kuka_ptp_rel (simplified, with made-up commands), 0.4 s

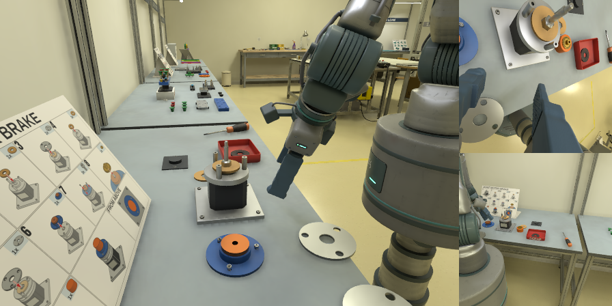R joints -50 34 111 -38 54 -95, 425 270 135, 26 -47 -84, -18 -88 44, 73. Torso joints 244. Base. Camera 437 813 376, 18 -91 -38, -98 -19 0

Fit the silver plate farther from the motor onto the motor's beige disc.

PTP_REL {A1 -17.31, A2 3.60, A3 8.00, A4 -12.43, A5 2.76, A6 2.47}
